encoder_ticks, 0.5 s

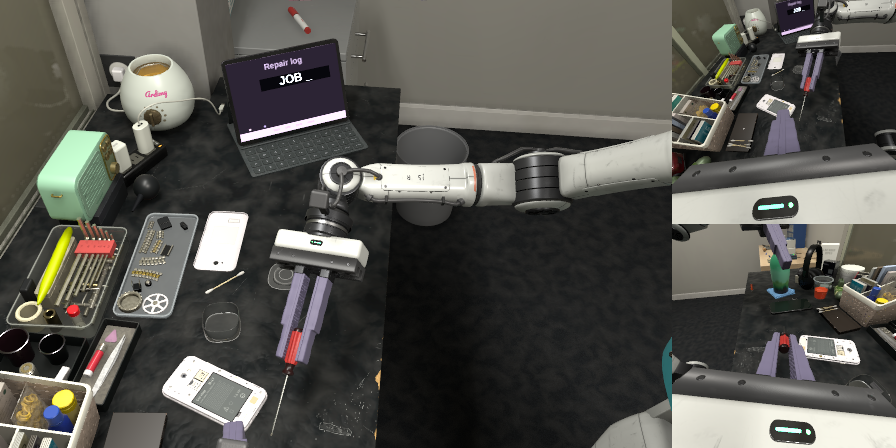R joints 42 25 -27 60 -81 76 -69, 591 -99 83, 14 89 -43, 96 -23 -15, 17. L joints 56 26 -38 69 -90 73 -53, 626 70 169, 22 -78 -59, -96 -26 0, 0. Torso joints 315. Camera 481 381 819, 8 -70 -71, -99 -11 0
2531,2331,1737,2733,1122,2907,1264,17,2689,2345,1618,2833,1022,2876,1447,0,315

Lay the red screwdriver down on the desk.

2552,2270,1741,2526,1155,2949,961,11,2689,2344,1618,2830,1022,2876,1446,0,315
